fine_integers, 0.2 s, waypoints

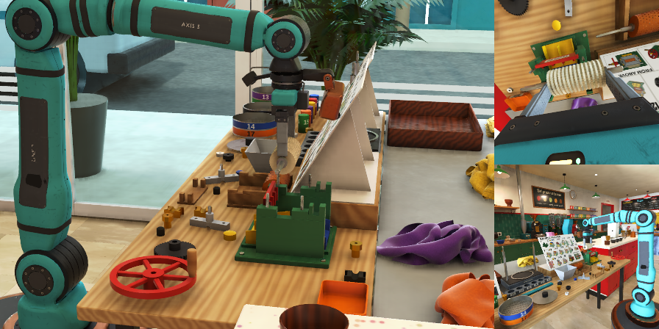R 629 -52 994, 1 1 -100, 6 100 1, 99. Base. Camera 750 -1558 1414, -13 95 -30, 99 14 1
62916,-5164,99405,936,31309,149,9949,0,0,0

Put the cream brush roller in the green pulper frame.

67980,-8647,99473,929,31289,52,8949,1,0,-1
